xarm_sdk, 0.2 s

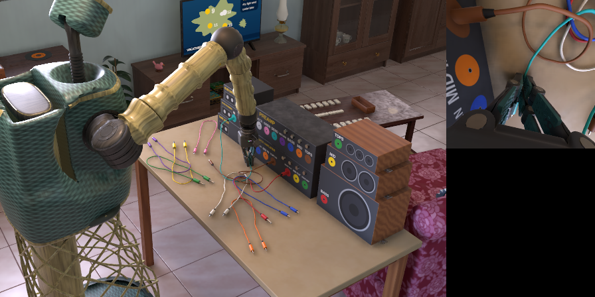R 765 -10 18, 5 -2 -100, -92 38 -6, 5. Base. Camera -526 -1670 1350, 49 70 -52, 83 -56 1
arm.set_servo_cartesian([765.2, -9.8, 18.0, -176.7, 0.0, -112.2])
arm.set_gripper_position(39)
base.move(0.0, 0.0, 0.0)

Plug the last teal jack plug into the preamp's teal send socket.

arm.set_servo_cartesian([761.2, -10.0, 32.7, -176.7, 0.0, -112.2])
arm.set_gripper_position(0)
